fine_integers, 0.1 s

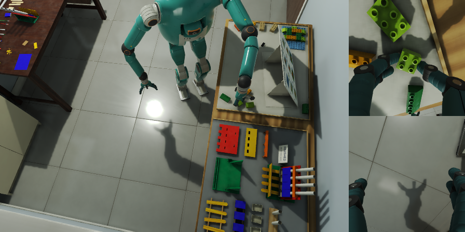R 73 -419 340, 0 -1 -100, 1 100 -1, 126, tips 0 -75 146, 12 74 147, -12 74 147. L 652 116 810, 1 0 -100, 55 -83 0, 30, tips 0 24 146, 12 -18 150, -12 -29 147. Base. Camera 1282 -361 2304, -41 4 -91, 31 95 -10
7289,-41851,33994,97,31415,-99,12610,0,-7491,14558,1152,7366,14673,-1151,7366,14673,65232,11550,81048,30057,9048,122,3018,0,2383,14581,1152,-1777,14956,-1151,-2912,14679,0,0,0

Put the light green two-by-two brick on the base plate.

7292,-41863,33978,97,31416,-100,12610,0,-7487,14560,1152,7360,14675,-1151,7360,14675,65231,11662,83096,29977,9310,122,1492,0,1029,14152,1152,-333,14497,-1152,-2961,14660,1,0,0
